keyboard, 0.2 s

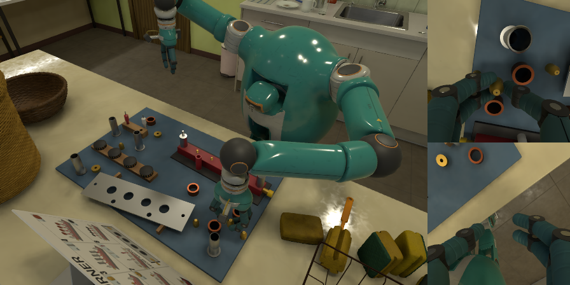R -151 471 941, 0 100 0, -38 0 92, 34, tips 0 -27 146, 12 25 147, -12 25 147. L 55 604 368, 0 100 0, -92 0 40, 6, tips 0 13 145, 12 -11 146, -12 -11 146. Base. Camera 683, 2 67 74, 100 -2 0

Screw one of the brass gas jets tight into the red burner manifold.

L> a6 r10 w30 q16 x6
